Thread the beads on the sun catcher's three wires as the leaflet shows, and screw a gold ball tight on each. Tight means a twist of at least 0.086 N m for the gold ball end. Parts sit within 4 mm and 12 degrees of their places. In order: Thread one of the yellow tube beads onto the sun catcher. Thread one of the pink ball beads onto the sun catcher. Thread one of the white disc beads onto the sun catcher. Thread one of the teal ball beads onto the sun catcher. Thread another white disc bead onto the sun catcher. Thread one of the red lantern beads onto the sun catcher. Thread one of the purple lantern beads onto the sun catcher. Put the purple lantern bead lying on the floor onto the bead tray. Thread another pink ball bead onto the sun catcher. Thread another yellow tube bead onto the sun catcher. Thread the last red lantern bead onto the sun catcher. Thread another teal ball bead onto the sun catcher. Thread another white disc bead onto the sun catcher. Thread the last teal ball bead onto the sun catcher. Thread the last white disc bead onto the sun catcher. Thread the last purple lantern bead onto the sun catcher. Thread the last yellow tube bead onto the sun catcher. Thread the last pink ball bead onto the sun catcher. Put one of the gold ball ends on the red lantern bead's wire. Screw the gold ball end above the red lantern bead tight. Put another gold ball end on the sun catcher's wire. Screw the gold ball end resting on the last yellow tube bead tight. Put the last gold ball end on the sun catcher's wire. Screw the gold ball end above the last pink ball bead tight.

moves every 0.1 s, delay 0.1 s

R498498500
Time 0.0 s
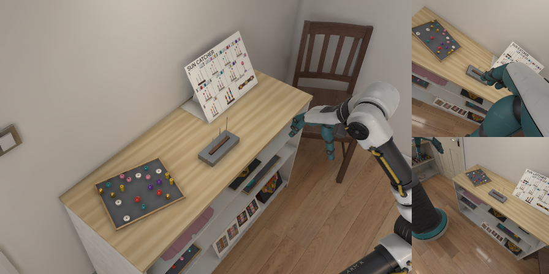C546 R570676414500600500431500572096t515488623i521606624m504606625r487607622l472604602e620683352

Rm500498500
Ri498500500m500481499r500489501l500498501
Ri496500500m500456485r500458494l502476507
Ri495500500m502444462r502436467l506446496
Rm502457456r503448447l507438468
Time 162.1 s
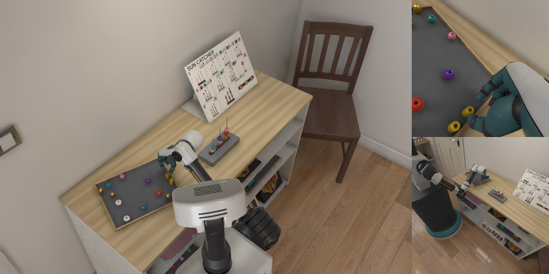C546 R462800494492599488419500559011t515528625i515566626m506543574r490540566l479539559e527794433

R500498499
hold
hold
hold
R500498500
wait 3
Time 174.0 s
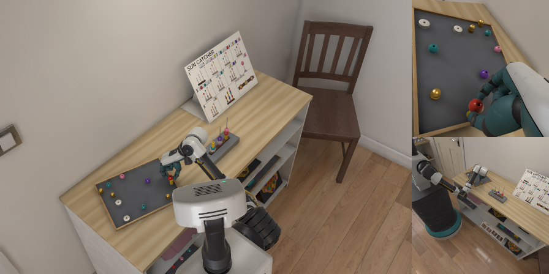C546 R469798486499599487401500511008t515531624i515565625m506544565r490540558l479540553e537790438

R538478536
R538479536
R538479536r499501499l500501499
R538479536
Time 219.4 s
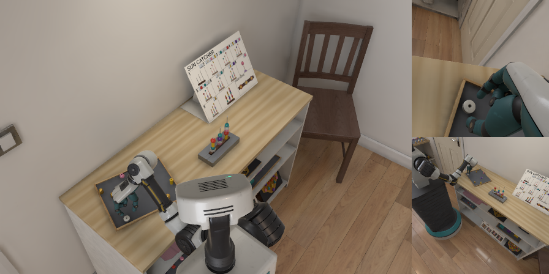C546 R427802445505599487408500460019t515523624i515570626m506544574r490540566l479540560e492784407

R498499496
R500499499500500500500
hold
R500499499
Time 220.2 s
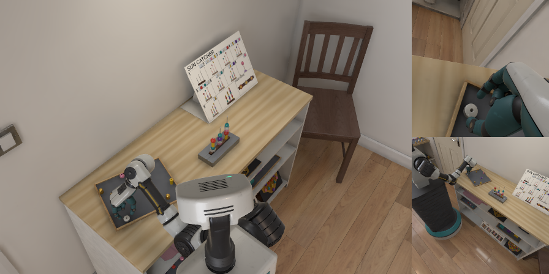C546 R426804444505599487409500460019t515523624i515570626m506544574r490540566l479540560e490784405

R500511499
R500504498i500493500
Rt500505500i500493500
R500499499t500501500i500497499
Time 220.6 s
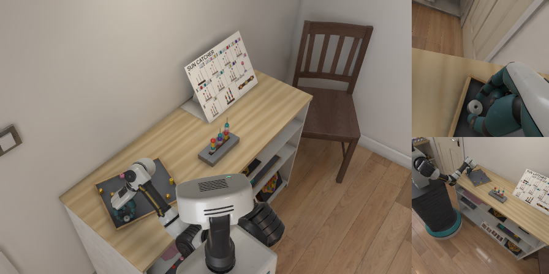C546 R426810444505599487408500460011t515528624i515565626m506544574r490540566l479540560e492785405

R500499499t501505499i501493498m500500499r500500499l500500499
Rt501509497i502491496m500500497r500500497l500500497
hold
Rt500510498i501491498m500500497r500500497
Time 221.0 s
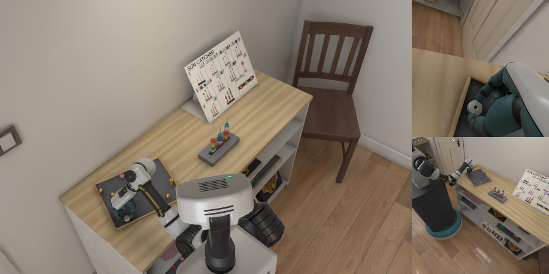C546 R426810444505599487408500460010t515529625i515563625m506544573r490540565l479540559e492785405

Rm500500497r500500497l501501498
R500499500m500500497l501501498
Rm500500497r500500497l501501498
Rm500500497r500500497l500500498
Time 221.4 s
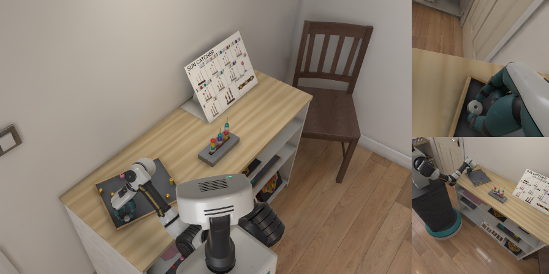C546 R426810444505599487408500460009t515529625i515563626m506544569r491540561l479541555e492785405

hold
Ri502490497m500500497r500501497l500500498
hold
R503496501m500500497l500501498
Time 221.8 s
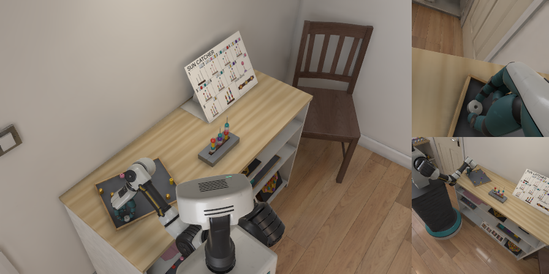C546 R426810444505599487408500460009t515529625i515563626m506544566r491540558l479541553e492785405

R508490506500501500500
R516484514500503500500t501509497m500501498r499501499
R524480523500505500500
R532479532500506500500
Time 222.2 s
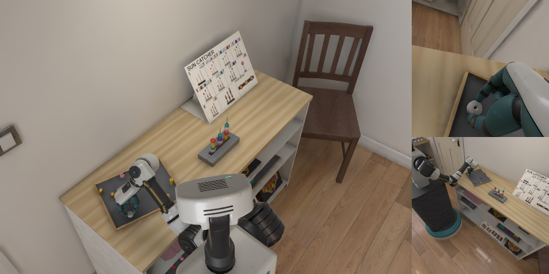C546 R430806448505599487407500462010t515529625i516563626m507545563r490541557l479541551e494785408

R537479537500507500500i501491498r500502499
R539480539500508500500
R540481539500508500500
R540481539500507500500
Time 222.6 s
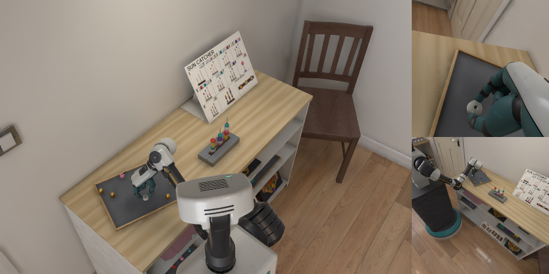C546 R445798463504599487404500472010t515529624i516563626m507545563r490543556l478542551e506786421

R540481539500507500500
R540482539500508500500
R541483540500508500500
R541484540499508500500
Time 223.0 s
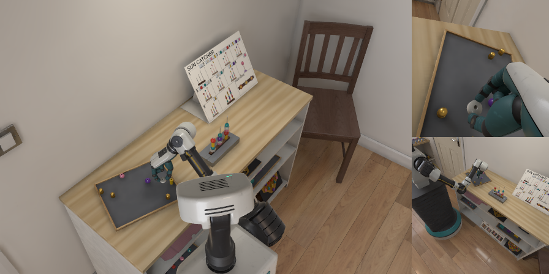C546 R462791479502599487402500482010t515529624i516563626m507545563r490543556l478542551e524782436

R540484539500508500500
R540483540500508500500
R539483539500508500500
R540483540500508500500
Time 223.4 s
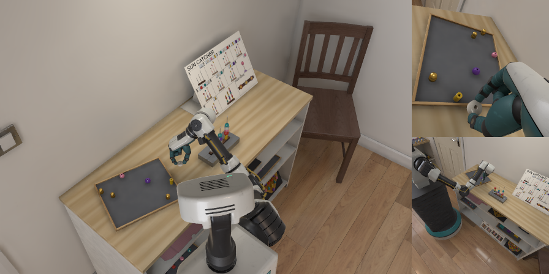C546 R478786496501599486400500493010t515529624i516563626m507545563r490543556l478542551e541773446

R540484539501508499500
R541483540501508500500t502510498
R540484539500507500500
R540484539500507500500
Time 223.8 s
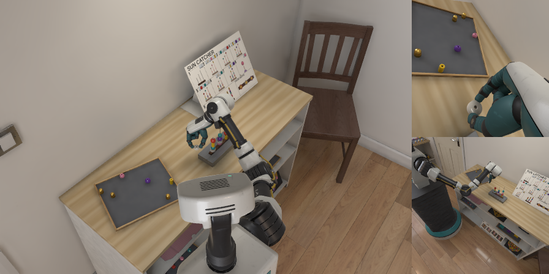C546 R493780510499599486400500503010t515529624i516563626m507545563r490543556l478542551e550762453

R540484539501508499500
R537485536501508499500
R534486533501507499500
R527489525500505500500
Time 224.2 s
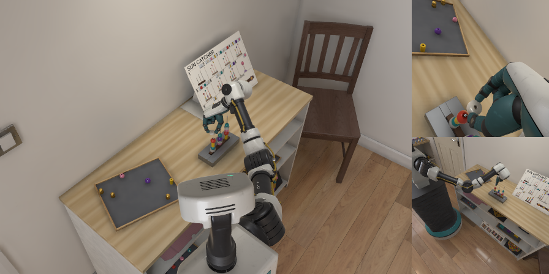C546 R511774528498599486401500515010t516529624i516563626m507545563r490543556l478542551e550751458

R520492518501504500500
R513495510501502499500
hold
hold
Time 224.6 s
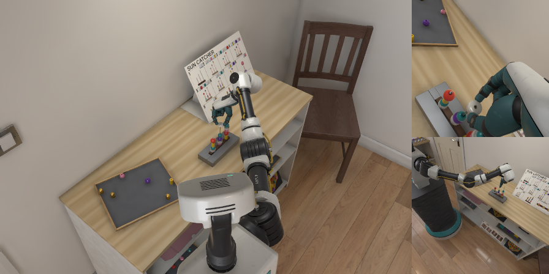C546 R519772535497599486402500519010t516529624i516563626m507545563r490543556l478542551e545740462

hold
R500498498
hold
R499499497
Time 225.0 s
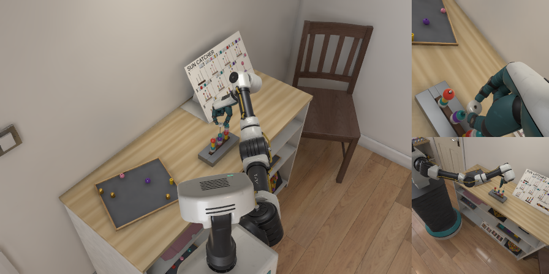C546 R519772536498599486402500519010t516529624i516563626m507545563r490543556l478542551e544739462

R498500496
R499502496
R499503496
R500504496
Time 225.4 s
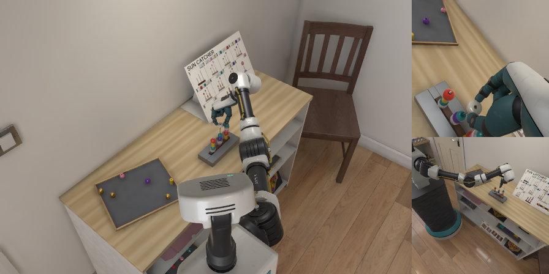C546 R518773535498599486402500519010t516529624i516563626m507545563r490543556l478542551e544739462

R500503497
hold
R500499497
hold
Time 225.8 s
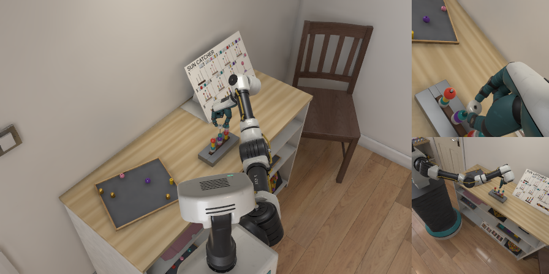C546 R518775535498599486402500519010t516529624i516563626m507545563r490543556l478542551e544740462

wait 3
R500498495
hold
hold
R500497497
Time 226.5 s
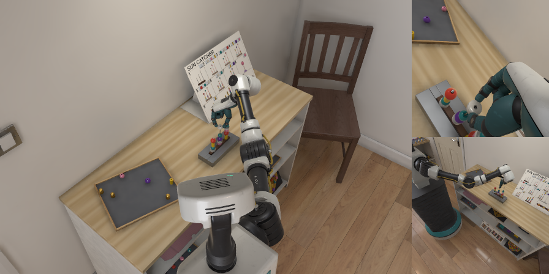C546 R518775535498599486402500519010t516529624i516563626m507545563r490543556l478542551e545741462

hold
hold
R501507497t500509498i501490497
R501516498
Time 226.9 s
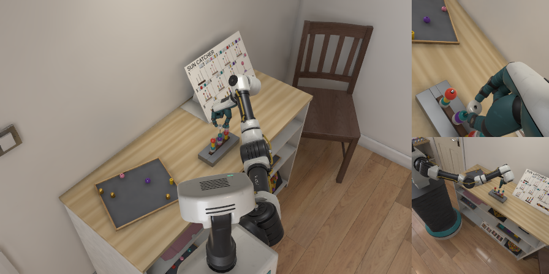C546 R518775535498599486402500519010t516529624i516563626m507545563r490543556l478542551e545741462

R501521498
R500518498t500507498i501493498
R501512497t500503499i500498499
R501504497t500499500i500501500
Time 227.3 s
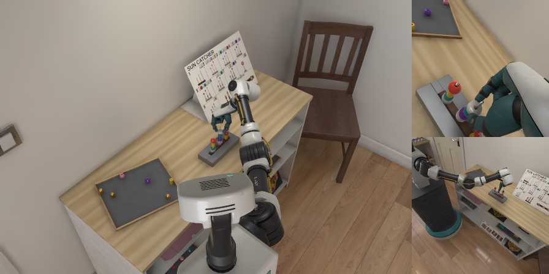C546 R518783535498599486402500519010t515529624i515563626m507545563r490543556l478542551e545743461

R501500497t500497500i500503500
Rt500495500i500505500
Rt500494500i500507500m500499505r500498504l500499502
R499498497t500497500i500505500m500499504l500498505
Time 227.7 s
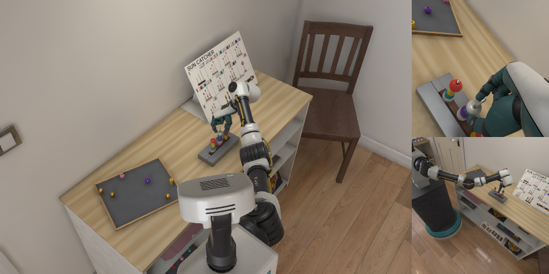C546 R519784535498599486402500519016t515525624i515567626m507545563r490543556l478542551e545744461

Ri500502500m500500506r500498507l500499504
R500492497t500501500m500500506r500500504
R500483497i500499500m500500506r500500502l500500502
R495477494500501500500t499500500m500499504r500500502
